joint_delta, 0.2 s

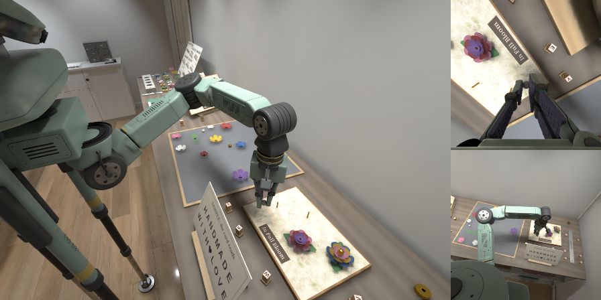R joints -24 110 81 104 68 94 46, 631 -241 952, -1 1 -100, -79 61 1, 11. Torso joints 617. Base. Camera 397 -567 1406, 29 76 -58, 92 -38 -4

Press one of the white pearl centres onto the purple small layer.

R595499532408515500503489 B500500500
